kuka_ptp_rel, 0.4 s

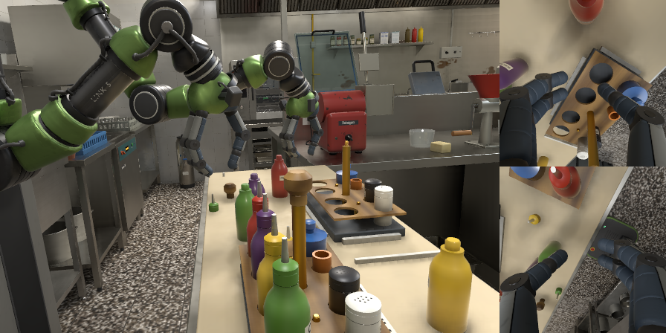R joints 7 -8 137 22 -94 153, 419 -219 1107, 0 0 -100, -88 -48 0, 38, tips 0 -28 145, 12 27 147, -12 26 146. L joints -20 25 86 -26 -82 -140, 639 67 1061, -2 0 -100, 92 40 -2, 37, tips 0 28 146, 12 -27 147, -12 -26 147. Torso joints 778. Base. Camera 415 -814 1238, 9 97 -23, 99 -11 -5

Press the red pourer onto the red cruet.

R: PTP_REL {A1 0.01, A2 0.03, A3 -0.06, A4 0.01, A5 0.01, A6 -0.01}
L: PTP_REL {A1 0.62, A2 -2.32, A3 1.05, A4 -1.69, A5 -0.05, A6 3.79}
L: GRIP(37.2)
